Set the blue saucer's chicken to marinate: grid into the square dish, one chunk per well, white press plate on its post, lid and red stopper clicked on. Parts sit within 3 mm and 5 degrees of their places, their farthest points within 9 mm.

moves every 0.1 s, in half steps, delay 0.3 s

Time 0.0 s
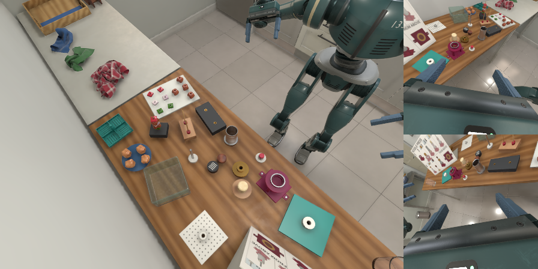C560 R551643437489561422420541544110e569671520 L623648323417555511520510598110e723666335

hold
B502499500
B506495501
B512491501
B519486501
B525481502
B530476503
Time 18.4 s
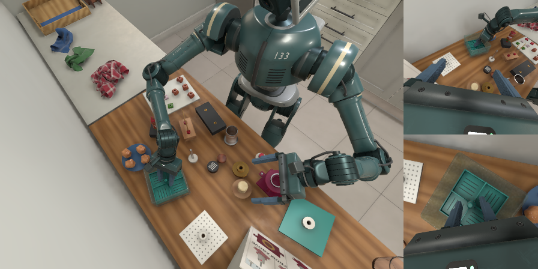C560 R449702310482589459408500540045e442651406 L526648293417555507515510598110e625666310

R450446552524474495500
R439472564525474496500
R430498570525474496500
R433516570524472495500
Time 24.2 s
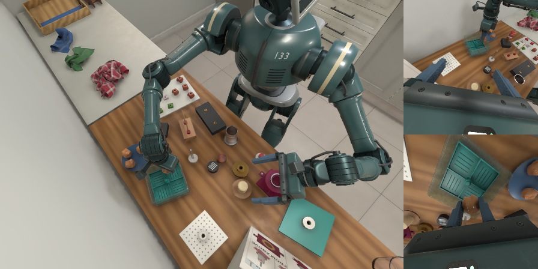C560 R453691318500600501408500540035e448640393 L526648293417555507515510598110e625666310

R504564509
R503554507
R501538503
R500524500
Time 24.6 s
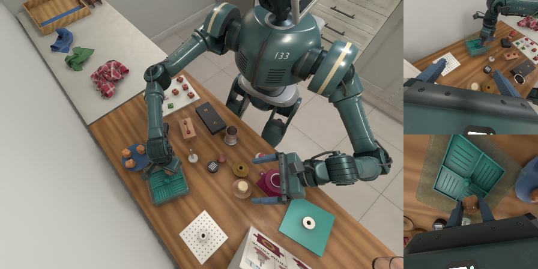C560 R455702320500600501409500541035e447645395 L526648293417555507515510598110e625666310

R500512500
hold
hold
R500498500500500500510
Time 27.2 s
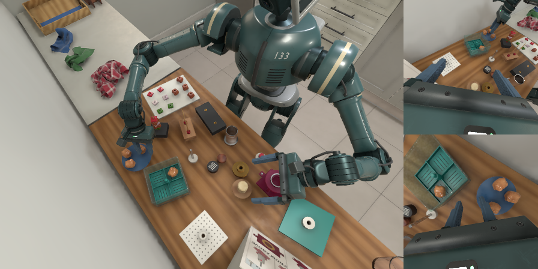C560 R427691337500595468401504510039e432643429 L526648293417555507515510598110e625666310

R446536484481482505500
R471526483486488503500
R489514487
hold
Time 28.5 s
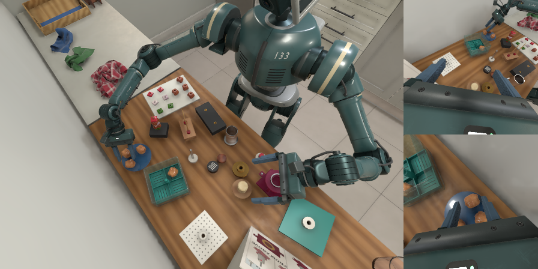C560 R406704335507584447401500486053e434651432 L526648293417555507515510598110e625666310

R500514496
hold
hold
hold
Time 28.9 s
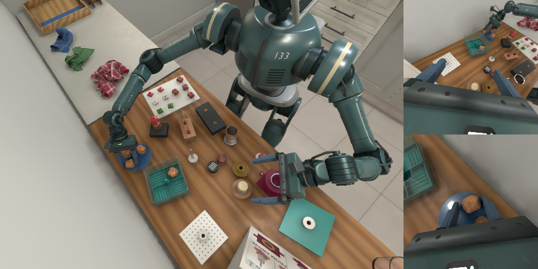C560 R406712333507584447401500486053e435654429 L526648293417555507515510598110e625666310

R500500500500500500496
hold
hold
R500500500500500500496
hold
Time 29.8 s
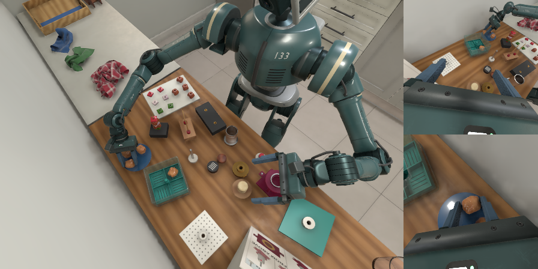C560 R406712333507584447401500486045e435654428 L526648293417555507515510598110e625666310

R500500500500500500496
R500490500500500500506
R500472500
R507446504500506500506
R520422510500514500500
R538410506500520500500
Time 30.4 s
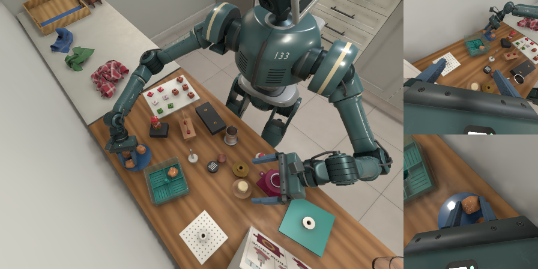C560 R406711333507584447401500486040e435654429 L526648293417555507515510598110e625666310

R554408495500522500500
R568420480501524498500
R579434465501524498500
R586450453501524498500
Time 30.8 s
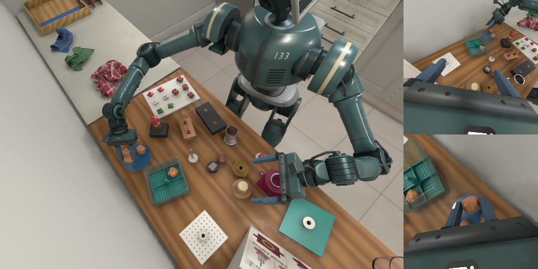C560 R410697334502584446400499495040e433649434 L526648293417555507515510598110e625666310

R588466443500524500500
R585482432500526500500
R582498425500526500500
R571516424498524499500
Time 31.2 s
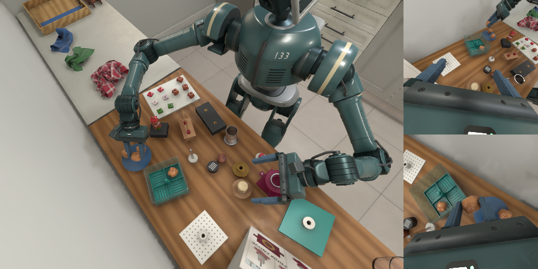C560 R425683327493585447401499512040e432644431 L526648293417555507515510598110e625666310

R555534423498524499500
R532544435500520500500
R511540453500514500500
R498528476500508500500
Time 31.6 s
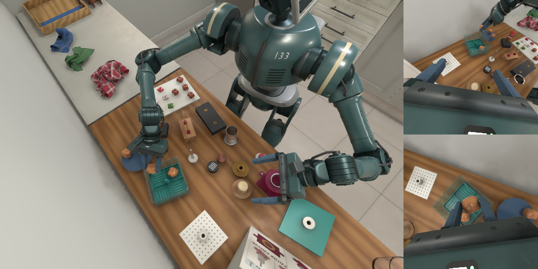C560 R442682312484584449404499529040e437645414 L526648293417555507515510598110e625666310

R496512491
R498502499
hold
hold
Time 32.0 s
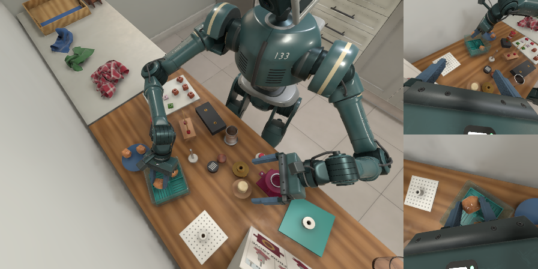C560 R446690302478585451408499540040e443648403 L526648293417555507515510598110e625665310

R496512495500502500500
R493528491
R495544488
R495554488
R496558491
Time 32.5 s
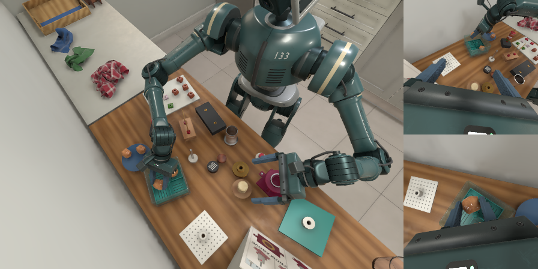C560 R446691302478585451408499540040e443648402 L526648293417555507515510598110e625666310

R495556492
R497546493
R499534497
R500524500
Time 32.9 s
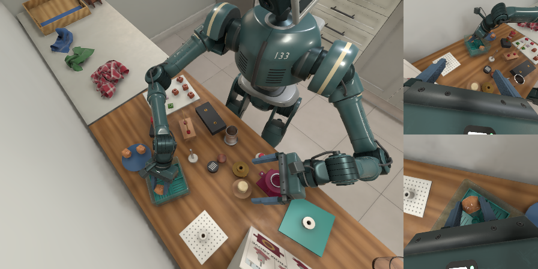C560 R445701300478585452409499541040e446652401 L526648293417555507515510598110e625666310

R500518500
hold
hold
hold
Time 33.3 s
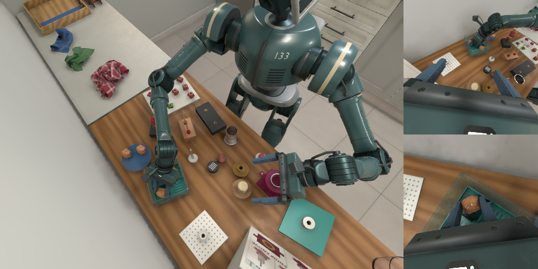C560 R445709299478585452409499541040e447656400 L526648293417555507515510598110e625666310

R500500500500500500510
R498498499500500500504
hold
hold
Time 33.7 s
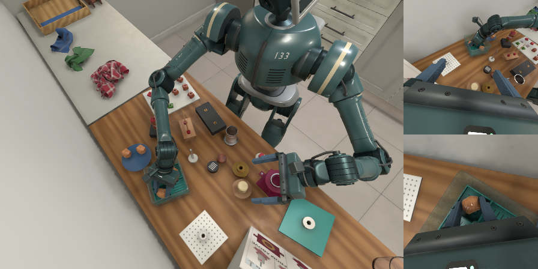C560 R445710299478585452409499540040e448656400 L526648293417555507515510598110e625666310

hold
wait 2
R501480503
R502458504
R501426505
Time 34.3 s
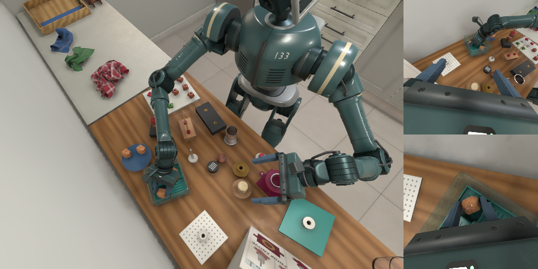C560 R444710299478585452409499540044e448656400 L526648293417555507515510598110e625666310

R501408510500498500500
R498410515503490502500
R494426522508478502500
R482446534511470504500
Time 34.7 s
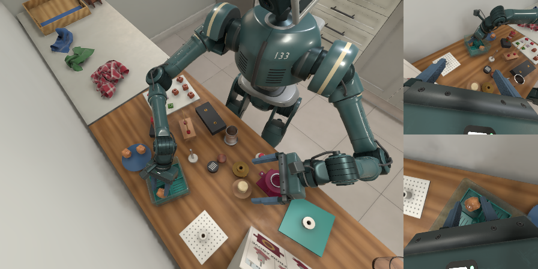C560 R445699300478584451409499540044e446653401 L526648293417555507515510598110e625666310

R475462546511464504500
R470478554513464505500
R469484556511464504500
R466490557511464504500
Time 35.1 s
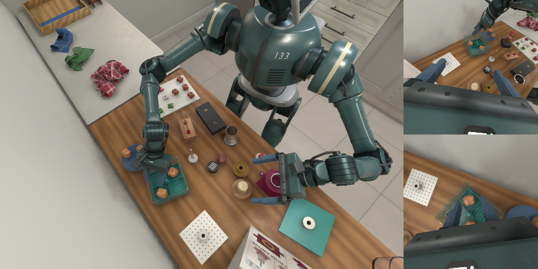C560 R442685305483587453403495525044e441645404 L526648293417555507515510598110e625666310

R465494558513464505500
R467500559513464505500
R467504559513464505500
R465508558511464504500
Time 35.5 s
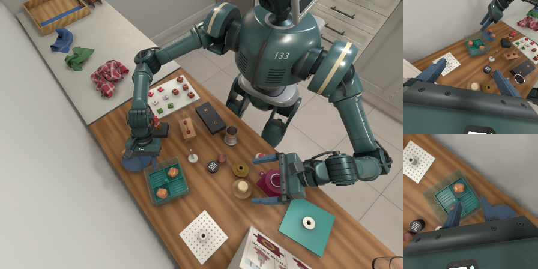C560 R435682317492590457400491498044e436642414 L526648293417555507515510598110e625666310

R466510557510464506500
R465514558512464507500
R468520558513464505500
R469526556513464505500
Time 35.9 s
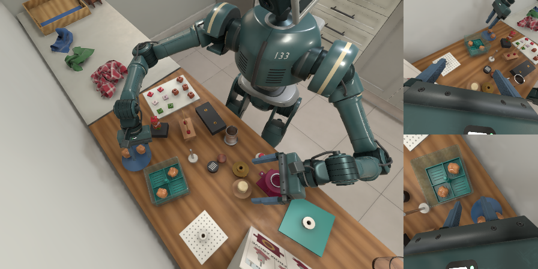C560 R428683329499593463405488472044e433641423 L526648293417555507515510598110e625666310

R468530553513464505500
R469536552513464505500
R475544546511464504500
R477552538510466506500
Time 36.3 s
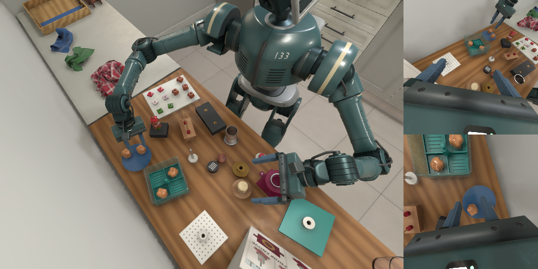C560 R421687341504596472416488447044e432640430 L526648293417555507515510598110e625666310

R485552526510468506500
R491542515509474505500
R498530508505482503500
R500516504
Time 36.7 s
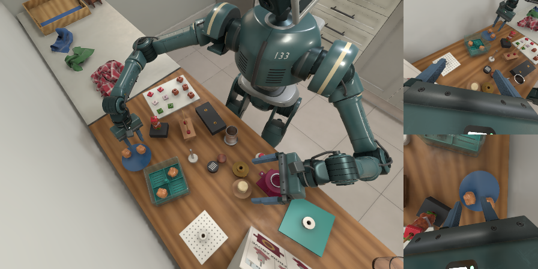C560 R416696350506598481433490427044e431642433 L526648293417555507515510598110e625666310

R500506500502498501500
hold
hold
R500512500
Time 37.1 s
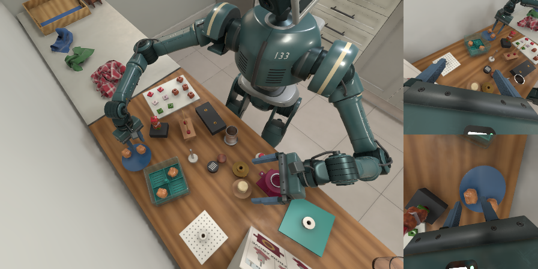C560 R415702352506599485441492420044e432644433 L526648293417555507515510598110e625666310

R499526497501500498500e501502494
R500542496
R500544496
R504538498
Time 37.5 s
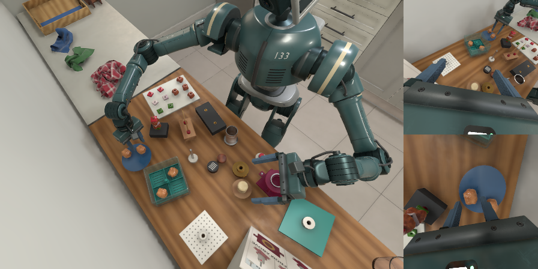C560 R416704351507599486441492419044e432644432 L526648293417555507515510598110e625666310

R501526498
R500514500
hold
hold
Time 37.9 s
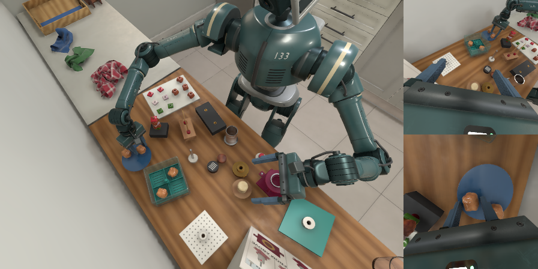C560 R416711351507599486441493419044e433646430 L526648293417555507515510598110e625666310

R500498500500500500496
hold
R501500498500500500496
R501500498500500500496
R500500500500500500496
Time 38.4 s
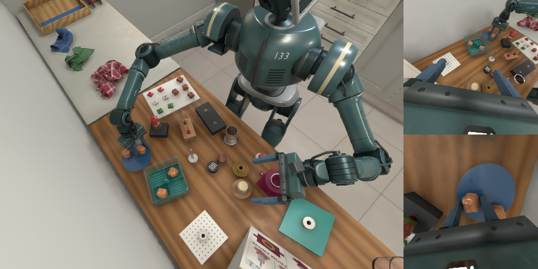C560 R416713351507599486441493419042e433647430 L526648293417555507515510598110e625666310

R500500500500500500496
hold
R500500500500500500496
R500498500
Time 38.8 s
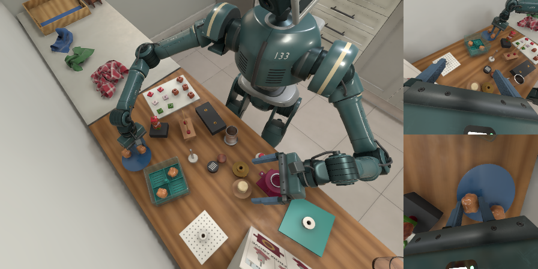C560 R416713351507599486441493419035e433647430 L526648293417555507515510598110e625666310

R500484500500500500506
R501464498
R503438495500498500500
R512420488500494500500
R524414475500492500500
R538418460500492500500
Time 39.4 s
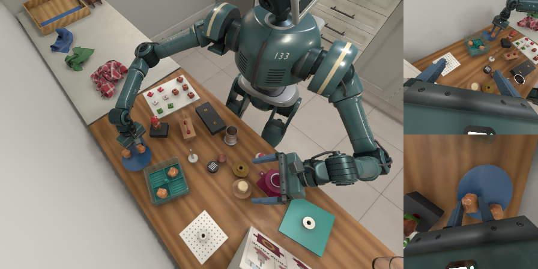C560 R416709351507599486441493419034e432646430 L526648293417555507515510598110e625666310

R551428446500492500500
R558440437500492500500
R564456431500492500500
R569468427500492500500
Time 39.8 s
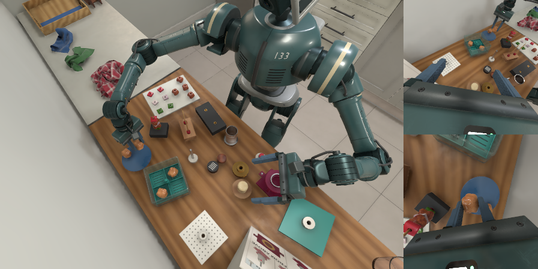C560 R420692345507599486445492417034e432640427 L526648293417555507515510598110e625666310

R570480425500492500500
R571488424498492499500
R573500425498492499500
R570512425500492500500
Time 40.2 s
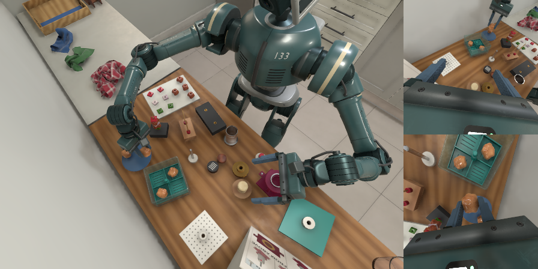C560 R434682332508599487450493414034e435636414 L526648293417555507515510598110e625666310

R565526429500492500500
R555536442499494502500
R536540463499494502500
R518534481
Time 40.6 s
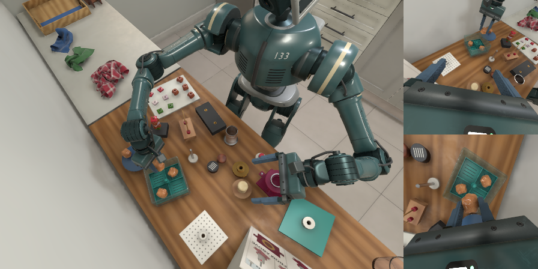C560 R449682316510599487455493411034e443635398 L526648293417555507515510598110e625666310

R506522494
R501508498498500499500
hold
hold
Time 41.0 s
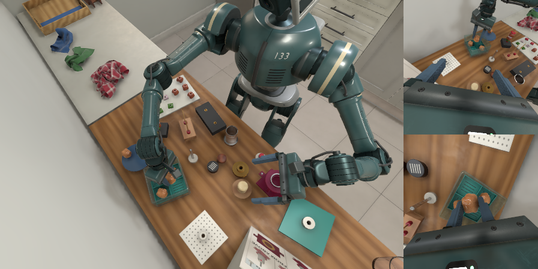C560 R457689307509599488459492409034e450638390 L526648293417555507515510598110e625666310

R504512498
R509528496
R512546495
R510554494
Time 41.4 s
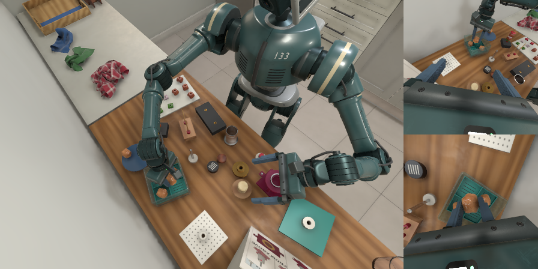C560 R457690307510599487459492409034e450639390 L526648293417555507515510598110e625666310

R510558494
R510554494500498500500
R507544497
R503536499
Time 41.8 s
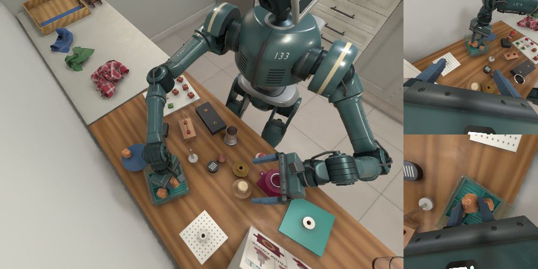C560 R459699306510599487459492409034e452642389 L526648293417555507515510598110e625666310

R500526500
R500518500
hold
R500502500
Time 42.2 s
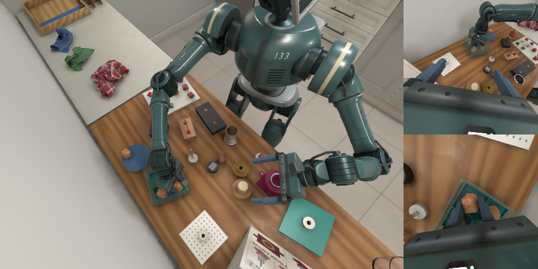C560 R461708306510599487460492409034e454647388 L526648293417555507515510598110e625666310

hold
hold
R500500500500500500510
R500498500500500500504
hold
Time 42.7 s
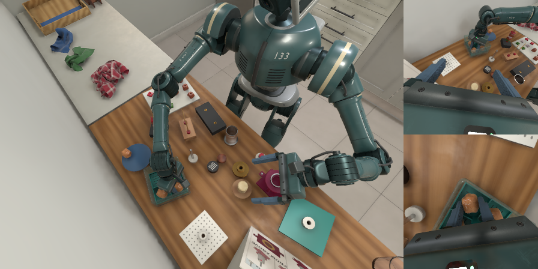C560 R461711306510599487460492409034e454648388 L526648293417555507515510598110e625666310

hold
hold
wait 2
R499480502
R496458502
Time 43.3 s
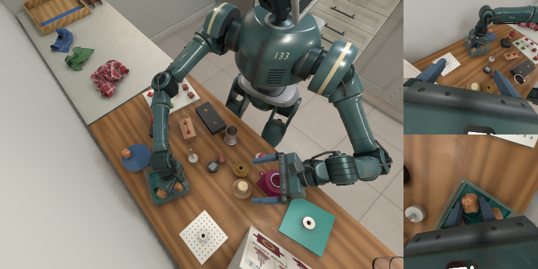C560 R461710306510599487460492409038e454648388 L526648293417555507515510598110e625666310

R493428503
R490410506
R477402514503502502500
R461410526504506505500
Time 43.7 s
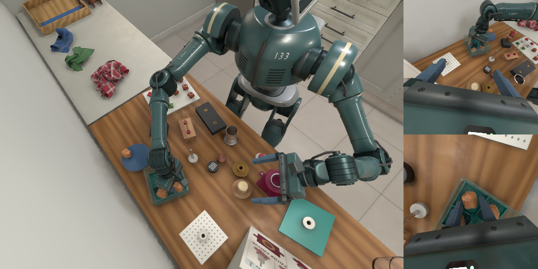C560 R460705306510599487460492409038e453646388 L526648293417555507515510598110e625666310

R438432542505506508500
R419458554507506509500
R409480562507506509500
R408490564506508510500
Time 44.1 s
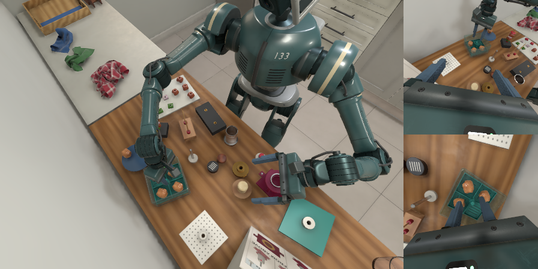C560 R454685309507599488458492410038e449637390 L526648293417555507515510598110e625666310

R406498565506508510500
R406506565506508510500
R406514565506506510500
R408522564508506510500
